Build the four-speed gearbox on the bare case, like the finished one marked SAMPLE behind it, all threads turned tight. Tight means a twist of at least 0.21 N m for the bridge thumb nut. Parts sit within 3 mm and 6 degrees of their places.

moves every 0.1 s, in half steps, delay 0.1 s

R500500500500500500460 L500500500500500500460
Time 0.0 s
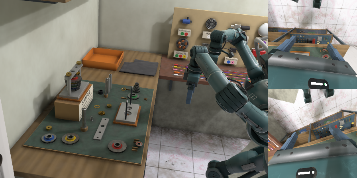C528 R613643574500600500466500406110e659602631 L576647518500600500466500406110e590605446

R498502502500506498460 L500502500500494498460
R497504505499514496460 L498502498497486497460
R494506510496532493460 L493506497496468493460
R489510515494552489460 L490508494497448488460
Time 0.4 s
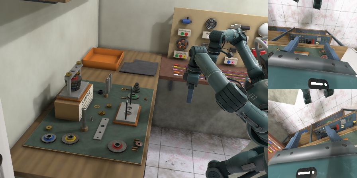C528 R612643575502600499460500408083e659602631 L576647518502600499473500404082e590605446

R484514520491568488460e508504507 L488510492500432484468e503502493
R480516523487578487467e513506512 L486512491502422481500e503502487
R481514525483584487500e520510518 L484512491506416480500e503506479
R479516527481584490500e526516525 L484512491508414480500e505510468
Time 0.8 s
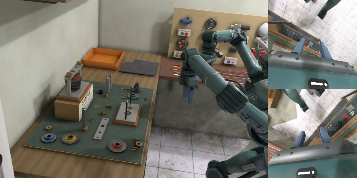C528 R609646579509599488420500439047e660603632 L573649517514599503523500403046e590606445

R478518529480586492500e533518528 L481512490510412481500e509514459
R478516529479586497500 L481512490513414483500e514516452
R480516531479586498500 L479514490515414486500e519518445
R481516533480584502500 L479514488518416490500e525518439
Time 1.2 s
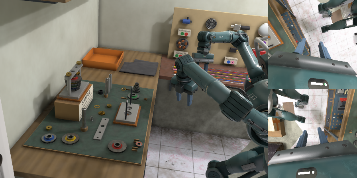C528 R604650585500595470400500498036e667607638 L569652515519595523576500435046e592608437

R479516533481586506500 L479512486521416491500e532518433
R479516533479586509500 L480512484521414493500
R479516535482586512500e557538528 L480512484522414497500e535532435
R481514535485584514500e553544527 L480512484521416502500e532540440
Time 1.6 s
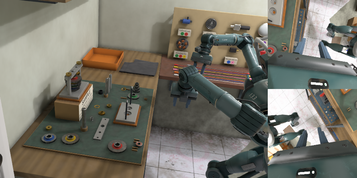C528 R600653592475590463417500556036e679612644 L565655512504590544600500492046e598612424

R483514534485586518500e546544523 L478512484521414503500e527544447
R483514536488586519500e537538518 L480512482520414508500e521542456
R483516536492586520500e523526511 L482512482519414510500e518528469
R483516536495586522500e505512505 L481514480519412512500e509518486
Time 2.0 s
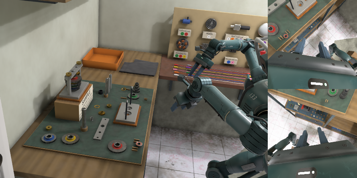C528 R596657599446582480465500594036e688621648 L561657508470582549586501550046e604621413

R487514534497582521500e489498498 L482512482516418515500e497498503
R488512531498574521500 L484510483512426516500e488478521
R489510525501558516500 L487508487509440512500e486468528
R493506516502540510500 L492504490506460509500
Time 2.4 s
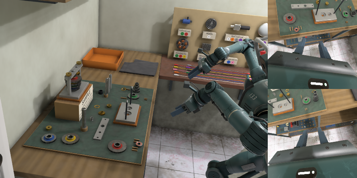C528 R594660606433573513520500598036e687621648 L557660505439573531546501589046e604621413

R495504507501522506500 L494502493503478503500
R498502502
R500500502500502500500 L498500500500498500500
hold
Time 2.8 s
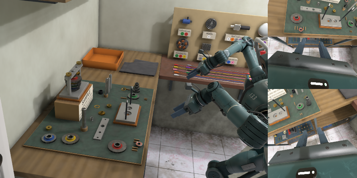C528 R593661607433570523533500594036e683617647 L556660503433571524533500594046e602617416

L500500500
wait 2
R500498500 L500498500
R500488500e500490500 L500488500e502486500
R500472500e500474500 L500472500e502470500
R500460500e500460500 L500460500e500460500
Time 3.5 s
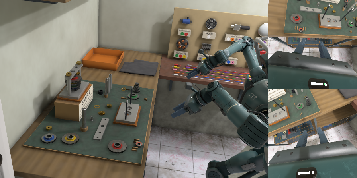C528 R593660607433571524533500594036e683617647 L556660503433571524533500594046e602617416

R500460500e500458500 L500462500e498458500
R500472500e500468500 L500472500e498468500
R500488500
L500498500
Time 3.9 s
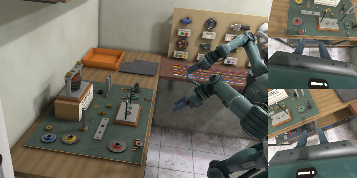C528 R593652607433570524533500594036e683609647 L556652504433571524533500594046e602608416

hold
hold
hold
B501500500
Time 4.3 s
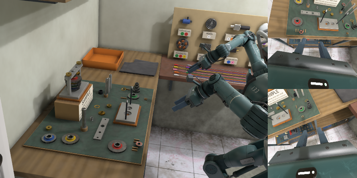C528 R593652607433571524533500594036e683608647 L556652504433571524533500594046e602608416

B507499503
L500500500 B519498507
B532497512
B544496517
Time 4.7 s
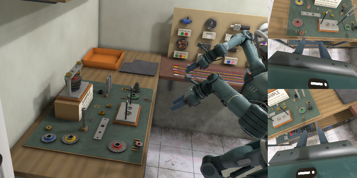C528 R588651608433570523532500595036e679608648 L553651504433570523532500595046e600608417

B554496521
B561495523
B565495525
B566495525
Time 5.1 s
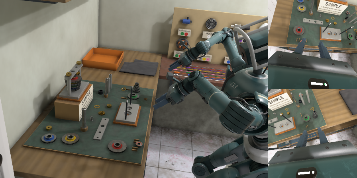C528 R561651612432571519526500596036e652608656 L532652505432571519526500596046e587608421

B566495525
B562495524
B555496522
B547496518
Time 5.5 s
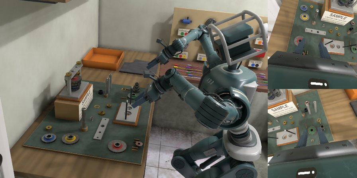C528 R530652614431571514519500598036e617608665 L508652505431571514519500598046e569608425

B536497514
B524498509
B511499505
hold
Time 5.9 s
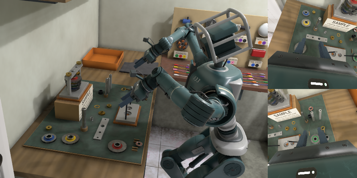C528 R513652613430571511516500599036e596608668 L496652505430571511516500599046e558608427

hold
hold
hold
R500500500
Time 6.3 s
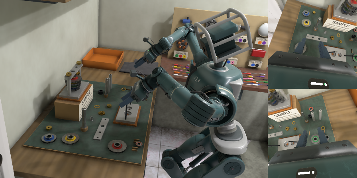C528 R514652613430571511515500599036e595608668 L497652504430571511516500599046e558608427

hold
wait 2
B500500508
B500500523
B500501542
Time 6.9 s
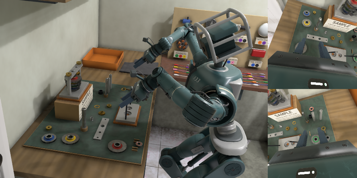C528 R513651612430571510514500599036e594608668 L497651503430571510514500599046e559608427

B500501556
B500501563
B500501562
B500501555
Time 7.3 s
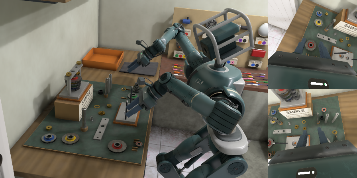C528 R503651594429571499498500600036e576608664 L505651484429571499498500600046e576608419

B500501542
B500500523
hold
hold
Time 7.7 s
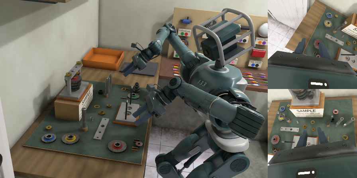C528 R498651582430571491488500599036e561608657 L512652472430571492488500599046e592608415

hold
hold
R500498500 L500498500
R498488502 L500488502500502500500
R493476506500496500520 L500478502500506500500
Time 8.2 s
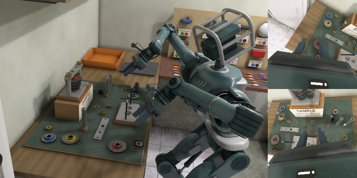C528 R498651582430571491488500599036e561608657 L511651473430571492488500599046e591608415

R474484520502486498500 L502484508500516498500
R451500537501476494500 L503498514500526498500
R436522551502468491500 L504516518501534496500
R429534557503462493500 L506526519501536494500
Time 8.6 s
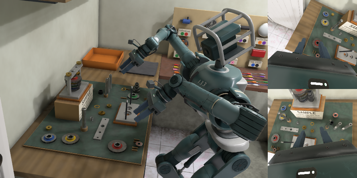C528 R493649586432572485479500598056e564613661 L512649474430571499499500600046e593610414

R425540558505460493500 L506532519499538496500
R425540558505460493500 L507534521499540496500
R427540557505460493500 L506534519499540496500
R427538557505460495500 L506534519499538496500e507518492
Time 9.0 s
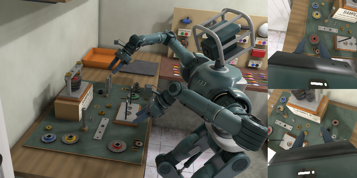C528 R477656598443576469453501588056e564622664 L513655479435574518526500597046e596617410

R427538557507460494500 L506534519499540494500
R427540557507460494500 L506534519499540494500
R429546557507460496500 L506534519497540497500
R430552554507462496500 L509532521497538497500
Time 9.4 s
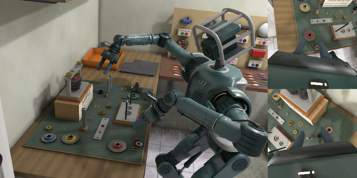C528 R462664610458580457430501571056e555624660 L514662483445576534552499585046e596621409

R439566548505468497500 L508532519497538497500
R447580540505472497500 L508534519497540497500
R464592531504482499500 L508534519495540497500
R480590519502490502500 L509534521496540499500
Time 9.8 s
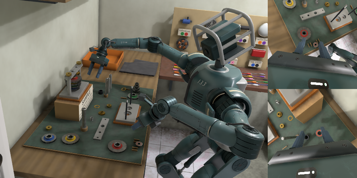C528 R449677620471582451415501552056e540630649 L516669487458578546574499568046e593623409

R490568512502496502500 L508532519496540499500
R497542505 L508534519498540498500e470496511
R498518500e497502497 L508534519495540497500e464498512
L508532519496538499500e464504512
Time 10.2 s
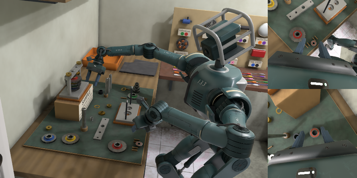C528 R446692622473583451412500548056e535638644 L518676491474580554590500544046e587624411

L510532518496538499500
L510534516496538499500
L508542517496536499500
L507548513496530501500
